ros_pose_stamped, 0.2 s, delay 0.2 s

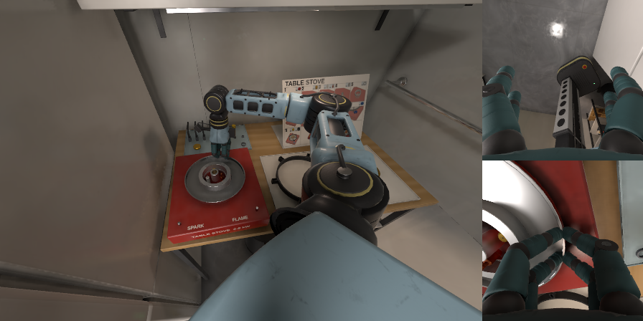R 448 -356 939, -4 7 -100, 51 -86 -8, 0, tips 18 -6 130, 19 5 131, -19 5 130, -19 -6 131. L 157 459 1133, -5 7 -100, 83 -55 -8, 112, tips 19 66 131, 19 -66 131, -19 -66 131, -19 66 131. Base. Head -50 47. Camera 103 -61 1395, 44 -52 -74, -76 -64 0
right_pose: {position: {x: 0.4479, y: -0.3560, z: 0.9394}, orientation: {x: -0.963, y: -0.266, z: 0.011, w: 0.039}}
right_gripper: {position: 0.0000}
right_thumb: {thumb_x: 0.0184, thumb_y: -0.0058, thumb_z: 0.1297}
right_index: {index_x: 0.0186, index_y: 0.0055, index_z: 0.1306}
right_middle: {middle_x: -0.0186, middle_y: 0.0055, middle_z: 0.1300}
right_ring: {ring_x: -0.0186, ring_y: -0.0058, ring_z: 0.1306}
left_pose: {position: {x: 0.1565, y: 0.4591, z: 1.1329}, orientation: {x: -0.880, y: -0.473, z: 0.004, w: 0.041}}
left_gripper: {position: 0.1117}
left_thumb: {thumb_x: 0.0186, thumb_y: 0.0661, thumb_z: 0.1311}
left_index: {index_x: 0.0186, index_y: -0.0661, index_z: 0.1310}
left_middle: {middle_x: -0.0186, middle_y: -0.0661, middle_z: 0.1310}
left_ring: {ring_x: -0.0186, ring_y: 0.0661, ring_z: 0.1310}
base: {forward: 0.0000, left: 0.0000, turn_left: 0.000}
head: {pan: -0.870, tilt: 0.827}

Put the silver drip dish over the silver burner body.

right_pose: {position: {x: 0.4477, y: -0.3558, z: 0.9365}, orientation: {x: -0.963, y: -0.267, z: 0.011, w: 0.041}}
right_thumb: {thumb_x: 0.0187, thumb_y: 0.0261, thumb_z: 0.1057}
right_index: {index_x: 0.0186, index_y: -0.0402, index_z: 0.0807}
right_middle: {middle_x: -0.0186, middle_y: -0.0384, middle_z: 0.0810}
right_ring: {ring_x: -0.0186, ring_y: 0.0401, ring_z: 0.0810}
left_pose: {position: {x: 0.1561, y: 0.4591, z: 1.1329}, orientation: {x: -0.880, y: -0.473, z: 0.003, w: 0.041}}
